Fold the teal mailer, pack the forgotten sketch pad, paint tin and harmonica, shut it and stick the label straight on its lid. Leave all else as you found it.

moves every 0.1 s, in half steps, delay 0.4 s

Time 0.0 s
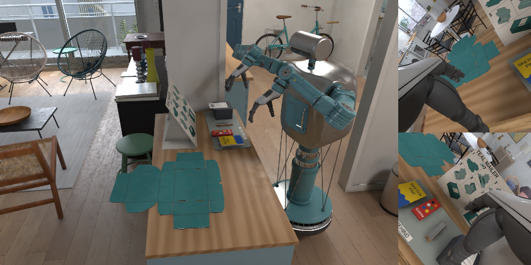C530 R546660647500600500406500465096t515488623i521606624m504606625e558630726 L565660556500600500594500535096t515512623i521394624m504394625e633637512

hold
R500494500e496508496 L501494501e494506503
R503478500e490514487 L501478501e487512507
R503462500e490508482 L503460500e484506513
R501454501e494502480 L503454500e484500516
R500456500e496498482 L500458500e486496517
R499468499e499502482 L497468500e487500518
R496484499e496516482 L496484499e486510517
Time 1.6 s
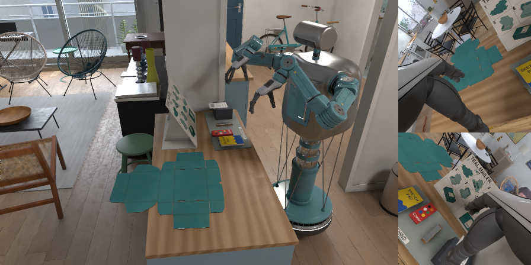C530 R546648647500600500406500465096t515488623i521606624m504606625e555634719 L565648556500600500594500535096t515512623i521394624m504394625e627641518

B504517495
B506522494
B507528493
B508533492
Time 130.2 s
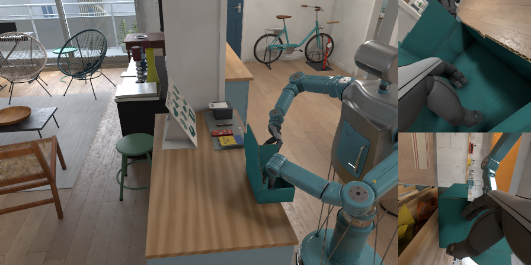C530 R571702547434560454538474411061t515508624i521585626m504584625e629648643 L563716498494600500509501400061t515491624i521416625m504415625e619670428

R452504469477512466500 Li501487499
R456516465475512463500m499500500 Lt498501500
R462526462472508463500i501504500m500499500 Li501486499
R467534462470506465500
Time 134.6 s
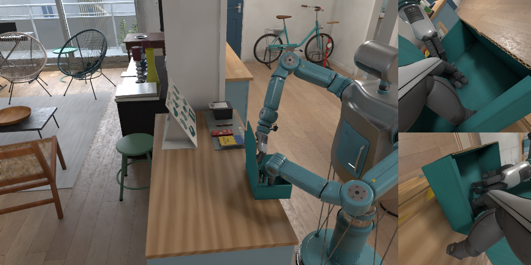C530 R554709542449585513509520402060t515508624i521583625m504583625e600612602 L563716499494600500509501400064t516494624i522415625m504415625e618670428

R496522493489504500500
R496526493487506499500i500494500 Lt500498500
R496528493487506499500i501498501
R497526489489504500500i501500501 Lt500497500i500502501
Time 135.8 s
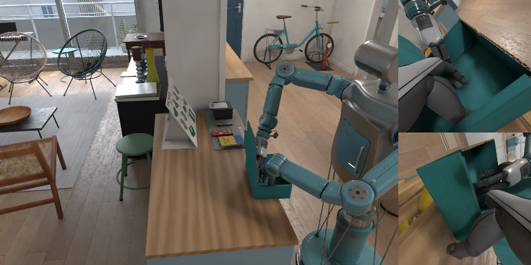C530 R554715538450586503504506400057t515509624i521577625m504585625e600628612 L563716498494600500509501400064t515494625i521415626m504415625e618670428

R497510500t500505500m500495500 Lt500494500
Rt500505500i500501500m500495500
Rt500504500m500495500 Li501503500
Rt500504500m500495500
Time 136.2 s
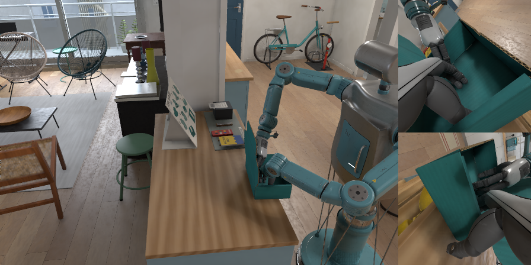C530 R554715538450586503504506400053t515511624i521577625m504582626e600628612 L563716498494600501509501400063t515493625i521414626m504415625e618670427

Rt500504500m500495500 Lt500493500
Rt500504500m500495500 Li501504500
Rt500504500m500499500
Rt500504500
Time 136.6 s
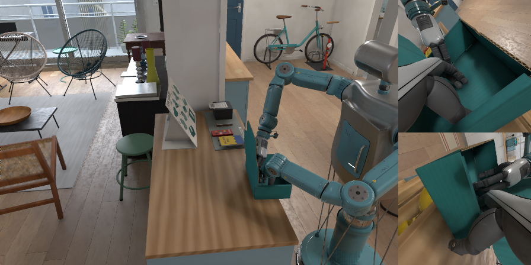C530 R554715538450586503504506400045t515517624i520577625m504576626e600628612 L563716498494600500509501400063t515493625i521414626m504415625e618670427

Rt500504500
Rt500504500 Lt500492499
Rt500504500 Li500505500
Rt500504500 Li500506501
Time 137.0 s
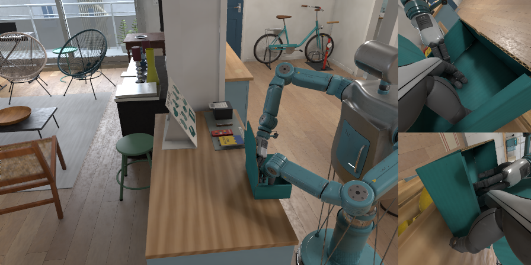C530 R554715538450587503504506400039t515521625i520577625m504573626e600628612 L563716498494600500509500400063t515493625i521414625m504415625e618670428

Rt500504500
Rt500504500
Rt500504500
Rt499504500 Lt500496501
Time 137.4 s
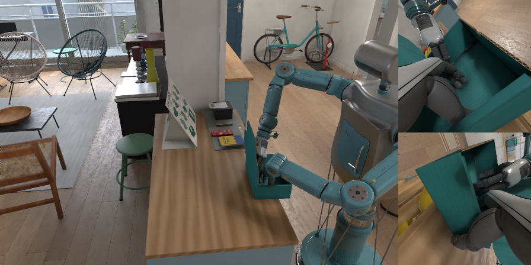C530 R554715538450587503505506400034t516526625i520577625m504573626e600628612 L563716498494600500509501400061t515491624i521414625m504415625e618670428

Rt500510497i501493500m500495499 Lt500497501
Rt502525489i500482497m500489496
Rt505538480i500472492m500484494 Lt500498501
Rt505537480i500476493
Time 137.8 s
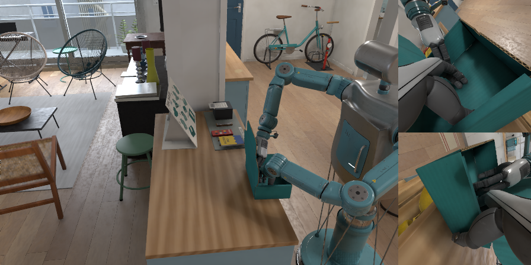C530 R554715538450587503504506400030t515530625i520577625m504574626e600628612 L563716498494600501509501400059t515489624i521415625m504415625e618670427

Rt505537481i501477493m501487496 Lt500499500
hold
Rt505533483i500487496m500493499
R501502487t505532482m500493498 Lt500498500i501501500
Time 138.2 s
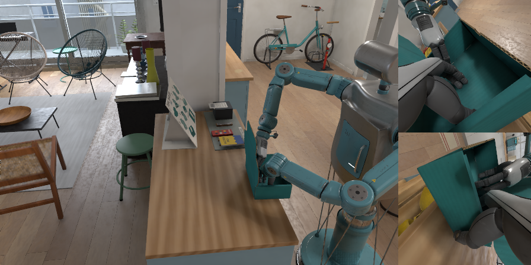C530 R554716539450586504504506400014t515537622i520566623m504565623e600628612 L563716499494600500509501400059t515490625i521415626m504415625e618670428

Rt505529483
R504506490494498511500t504523488i500491497m500494497 Li501499500
R506506492492498525500t503517492i500495498m500496498 Lt502497500i500498501
R506506494490498535500t503513495i500499500m500498499 Li500497501
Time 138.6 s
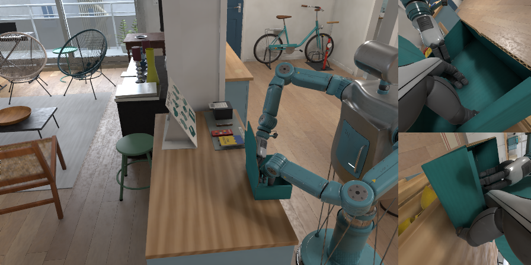C530 R554716539450586504504507400003t515543622i520561623m504561623e600628612 L563716498494600500509501400060t514492624i521419625m504415625e618670427

R503506494490498538500t503510496i500501500m500498499 Li500495501
R501510496492500528500t502509497i500502501 Li500494501
R503520497496498518500t500508497i500502501m500499500 Li500493501
R503526497499498513500i500501500m500501501 Li500493501
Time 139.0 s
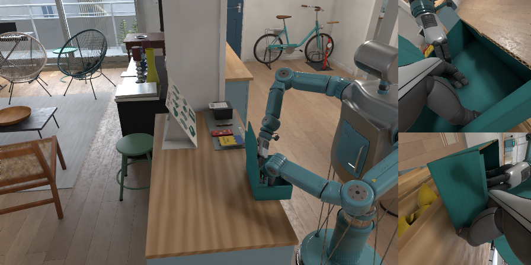C530 R554716539437577500504503400005t515542622i520561623m504561623e605643621 L563716498494600500509501400059t515491624i521420625m504415625e618670427

R503530497 Li500492501
R503534497t499509497 Lt501500501i500491501
R501534499t499509497i500501500m500501500
Rt500509497 Lt502500501i501490501
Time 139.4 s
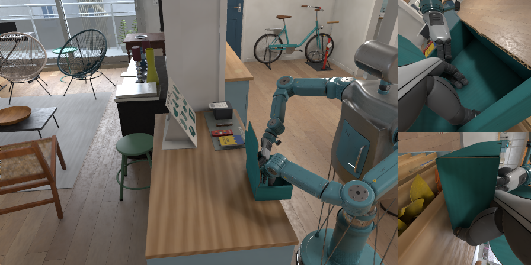C530 R554715538429570499502500400008t518539623i520563624m504561623e609651624 L563716498494600500508501400058t515490624i521419625m504415625e618670427

Lt502501500i501489500
Li501488500
Lt502502500
Lt502503500i501487499
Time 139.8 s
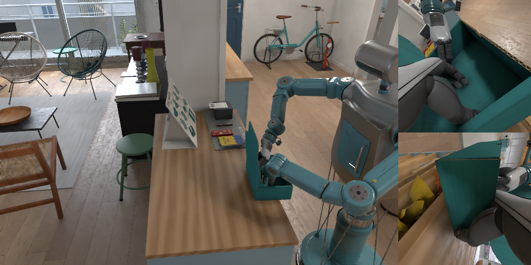C530 R554716538430571499502500400010t516538623i520564623m504562624e608651624 L563716498493600500508501400057t515490625i521419626m504415625e618670427

Rt501509497 Li501486499
hold
Lt502504500i501486499
Lt502505500i501485499
hold
Lt502506500i500484500
hold
Lt502507500i500483499
Li501483499
hold
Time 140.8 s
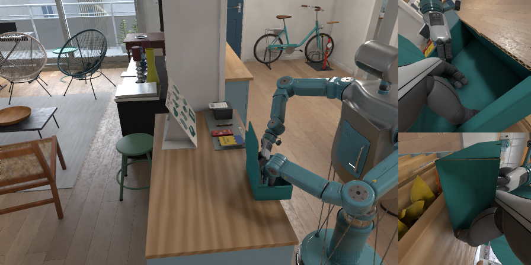C530 R554716538430571499502500400010t516538623i520564623m504562624e608651624 L563716498493600500508500400058t515489624i521417625m504415625e618670427

hold
Lt501502501i501494500
Li501500500m500499501
Lt501501501i500502500
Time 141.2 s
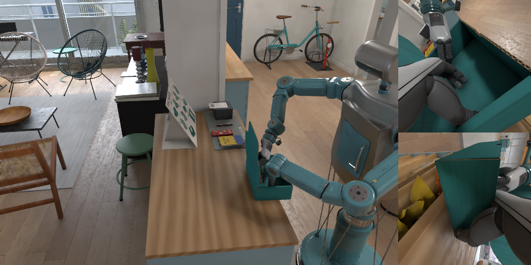C530 R554716538430571499502500400010t516538623i520564623m504562624e608651624 L563716498494600500508501400065t516493624i521410625m504415625e618670427

Lt501500501i500504501
Li500506501m500498501
Li500508501
Lt500498500i500510501m500497501
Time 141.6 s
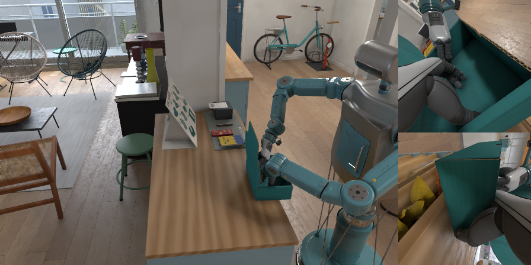C530 R554716538430571499502500400010t516538623i520564623m504562624e608651624 L563716498494600499509500400069t516494625i521404625m504416625e618670428

Li500511500
Lt500496499i500513500m500496501
Li500514500
Lt501495499i500515500m500495501
Lt501494500i500516500m500494501
Lt501493500i500516500
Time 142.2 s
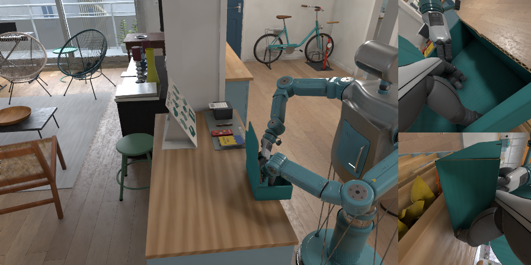C530 R554716538430571499502500400010t516538623i520564623m504562624e608651624 L563716499493600499509500400069t515496625i521407625m504417625e618670428

Lt500492500i500516500
Lm500494501
Lt500491501i500514501
hold
